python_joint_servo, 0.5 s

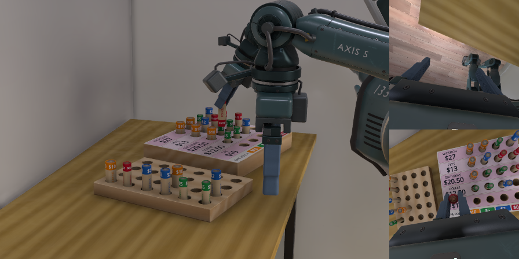R joints 116 66 -99 121 79 -90 -105, 460 -308 178, 45 -18 -88, -37 -93 0, 18. L joints 10 117 11 104 122 -102 18, 328 432 264, 0 0 -100, 0 -100 0, 110. Torso joints 260. Base. Camera 328 1312 583, 12 -95 -28, -99 -13 0
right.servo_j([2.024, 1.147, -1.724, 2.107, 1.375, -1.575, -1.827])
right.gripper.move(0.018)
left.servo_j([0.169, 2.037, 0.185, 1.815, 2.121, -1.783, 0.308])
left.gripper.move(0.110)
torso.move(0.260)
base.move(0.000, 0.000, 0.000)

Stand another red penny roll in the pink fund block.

right.servo_j([2.032, 1.502, -1.672, 2.117, 1.338, -1.615, -2.103])
right.gripper.move(0.000)
